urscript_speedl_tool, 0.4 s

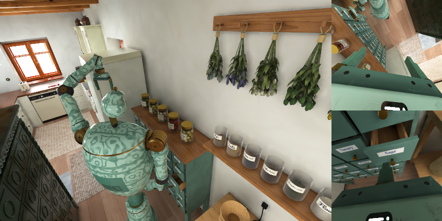R -96 1288 910, 65 61 45, 56 1 -83, 0. L -500 432 1139, 0 100 0, -98 0 21, 110. Camera 2260, -4 50 86, 100 8 0

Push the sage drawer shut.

speedl(in_tool([-0.031, 0.029, 0.017, -0.05, -0.08, 0.05]), a=5) # right
rq_move(255) # right
speedl(in_tool([0.000, 0.000, 0.000, 0.00, 0.00, 0.00]), a=5) # left
rq_move(0) # left
